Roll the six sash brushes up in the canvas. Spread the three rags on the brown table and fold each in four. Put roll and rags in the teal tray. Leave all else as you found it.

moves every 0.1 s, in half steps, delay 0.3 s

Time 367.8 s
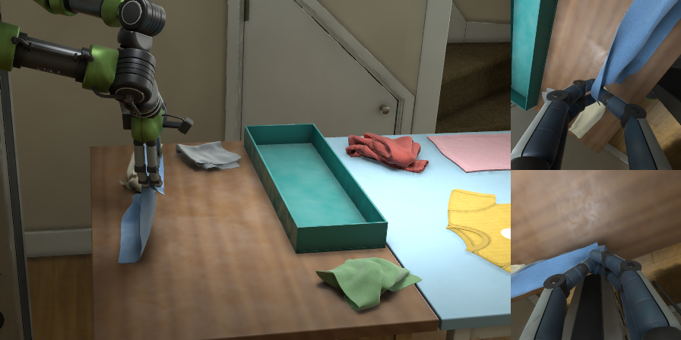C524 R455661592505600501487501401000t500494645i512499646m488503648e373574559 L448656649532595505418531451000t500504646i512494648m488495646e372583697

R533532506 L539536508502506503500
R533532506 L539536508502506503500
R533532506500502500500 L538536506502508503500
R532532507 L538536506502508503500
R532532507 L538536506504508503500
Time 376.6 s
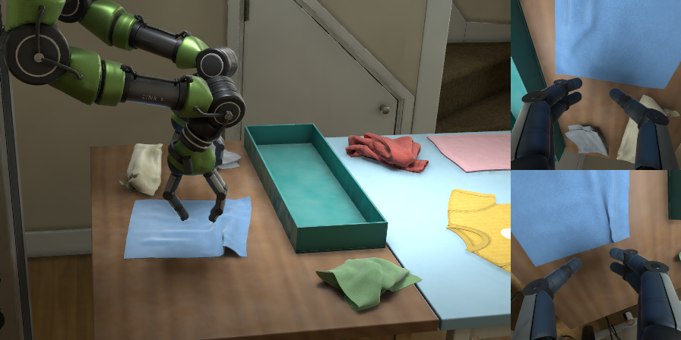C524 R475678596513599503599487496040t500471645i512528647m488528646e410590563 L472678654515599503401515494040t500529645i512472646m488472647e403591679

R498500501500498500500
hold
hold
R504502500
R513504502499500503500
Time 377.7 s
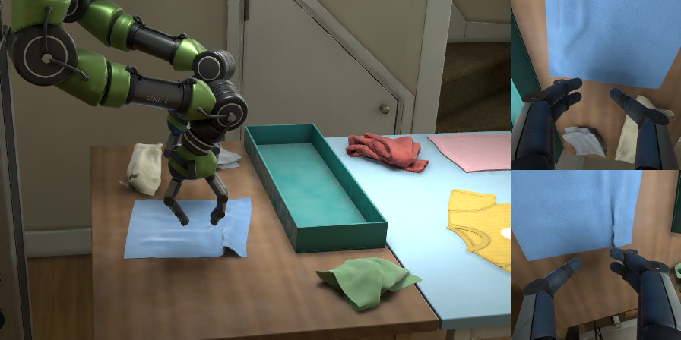C524 R477680596511599502599489506040t500471645i512528647m488528646e414591565 L470678654514599503401514495040t500529645i512472646m488472647e403591679

R529526507497500511500
R525530507497498511500
R522532506499498510500
R519534505499500510500
R516536505499500510500
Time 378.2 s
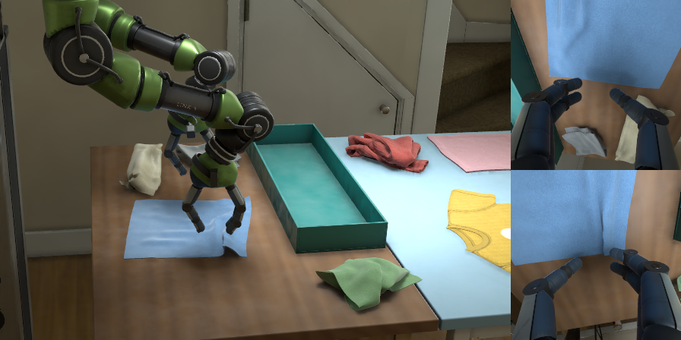C524 R485686598502600500600498506040t500471645i512528647m488528646e431591572 L470678654514599503401514495040t500529645i512472646m488472647e403591679

R512536505498500508500
R508532502498500505500
R503524501
R503512501
R504504500
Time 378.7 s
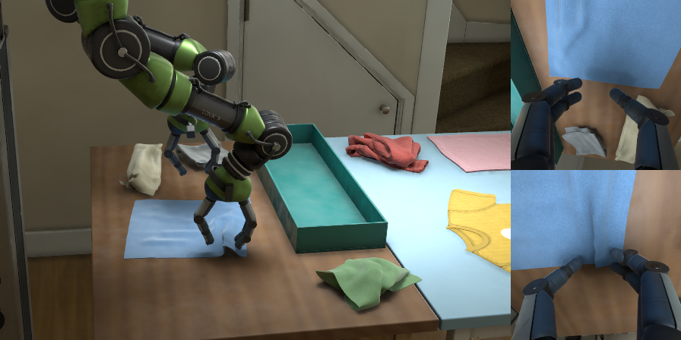C524 R489694600495600499600506507040t500471645i512528647m488528646e445589577 L470678654514599503401514495040t500529645i512472646m488472647e403591679

R510502501
R514500501
R519500501
R519500501
R519500501i500502500
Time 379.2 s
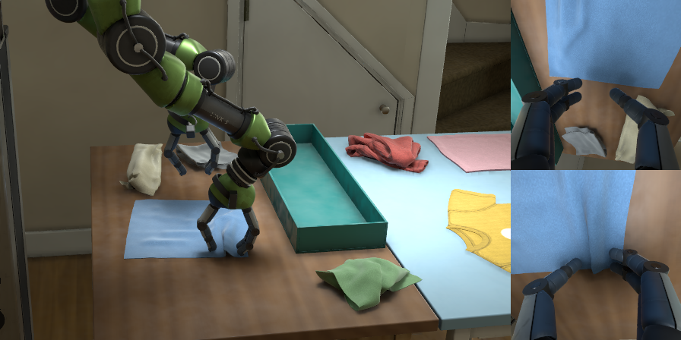C524 R491697600494600499600506507039t500471645i512527646m488528646e449588578 L470678654514599503401514495040t500529645i512472646m488472647e403591679

R516500500i500503500
R514500501i500503501m500501501
R510500501i500503501
hold
Rm500502501
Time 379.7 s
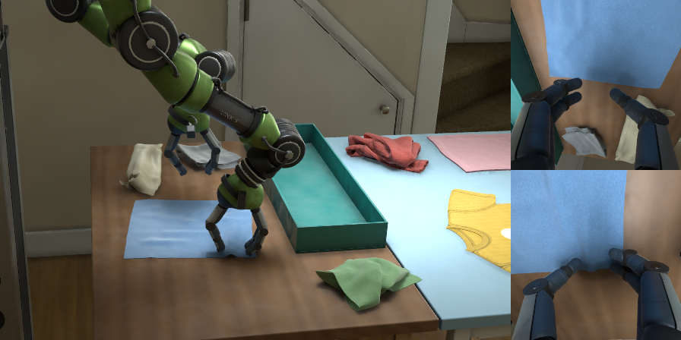C524 R495697600494600499600506507039t500471645i512527646m488527646e453587580 L470679654514599503401514495040t500529645i512472646m488472647e403591679

hold
Rm500503501
hold
Ri500503501
R497492499 L500502500498498501500
R493484499501500497500m500504500 L500506500499498503500
R483474498i500501500m500502500 L498512501498498505500
R470468496502500495500i500499499m500499499 L497518502498498505500
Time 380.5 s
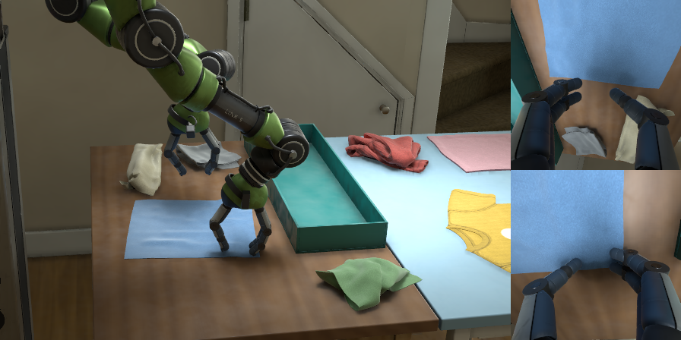C524 R496697600494600499600506507040t500471645i512528647m488527647e455586580 L470679654514599503401514495040t500529645i512472646m488472647e403591679

R460468495501498493500i500498499 L497520502498498505500
R453474494501498493500 L498520501498498505500
R450482494502498495500i500499500m500499500 L498520501499498507500
R449488494 L497522502499498507500
R449494494501500497500 L499522503499498507500
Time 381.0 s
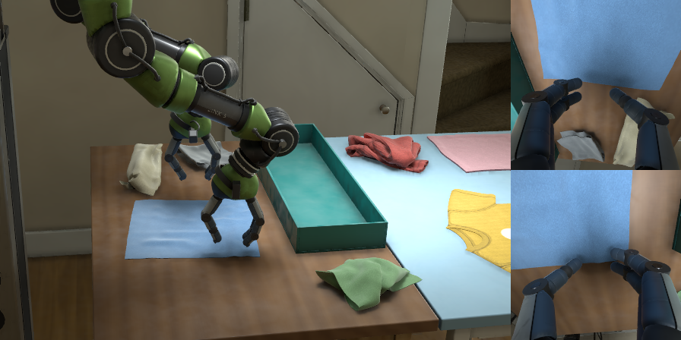C524 R490690599498600499600502508041t500471645i512529646m488529646e440590575 L470682654509600501401509493040t500529645i512472646m488472647e406591678

R449498494501498497500 L497522502498498508500
R449502494 L498520501498498508500
R451504495 L498520501
R459506496 L498516501498500505500
R469508497 L498512501
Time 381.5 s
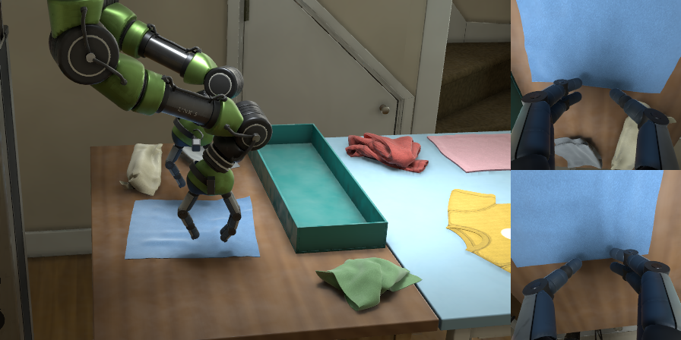C524 R479689598501600500600499509040t500471645i512528646m488528646e427591570 L470688655503600500400503491040t500529645i512472646m488472647e412591676

R481506499 L500506500499500503500
L497504499
hold
hold
hold
